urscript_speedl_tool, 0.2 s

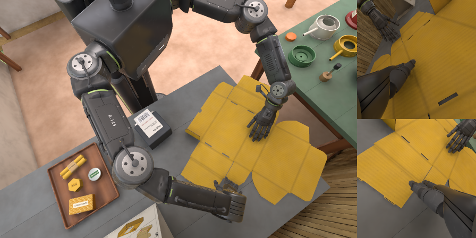R 111 768 -17, -28 89 -37, 55 46 70, 39, tips 58 73 73, 29 123 78, 4 127 87, -19 124 79, -42 103 70. L 316 798 306, 8 99 13, 43 -15 89, 26, tips 47 -87 63, 22 -119 83, 3 -131 83, -15 -123 79, -33 -103 71. Base. Camera 800, -5 92 38, 100 6 0

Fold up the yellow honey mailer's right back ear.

speedl(in_tool([-0.002, 0.004, 0.023, -0.64, -0.01, 0.00]), a=5) # right
rq_move(125) # right
set_thumb([0.000, 0.000, 0.000]) # right
set_index([0.000, 0.000, 0.000]) # right
set_middle([0.003, 0.005, -0.011]) # right
set_ring([0.000, 0.000, 0.000]) # right
set_little([0.000, 0.000, 0.000]) # right
speedl(in_tool([0.000, 0.000, 0.000, 0.00, 0.00, 0.00]), a=5) # left
rq_move(221) # left
set_thumb([0.000, 0.000, 0.000]) # left
set_index([-0.002, -0.012, -0.004]) # left
set_middle([0.000, 0.006, 0.006]) # left
set_ring([0.001, 0.007, 0.012]) # left
set_little([0.000, 0.000, 0.000]) # left
set_base([0.000, 0.000, 0.00])
